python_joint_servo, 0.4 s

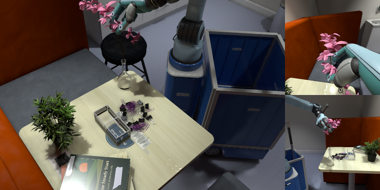R joints -69 -15 9 114 -55 71 154, 588 360 1059, 50 41 -76, 62 -79 -1, 16, tips 18 38 147, 27 69 147, 7 75 149, -12 51 67, -26 50 60. Camera 426 1239 1625, 4 -68 -73, -100 -8 2
arm.servo_j([-1.203, -0.256, 0.160, 1.993, -0.960, 1.235, 2.692])
arm.gripper.move(0.016)
arm.move_thumb(0.018, 0.038, 0.147)
arm.move_index(0.027, 0.069, 0.147)
arm.move_middle(0.007, 0.075, 0.149)
arm.move_ring(-0.012, 0.051, 0.067)
arm.move_little(-0.026, 0.050, 0.060)

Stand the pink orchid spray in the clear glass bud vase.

arm.servo_j([-1.204, -0.255, 0.230, 2.065, -1.008, 1.156, 2.819])
arm.gripper.move(0.001)
arm.move_thumb(0.016, 0.058, 0.141)
arm.move_index(0.027, 0.064, 0.145)
arm.move_middle(0.006, 0.061, 0.142)
arm.move_little(-0.026, 0.049, 0.061)
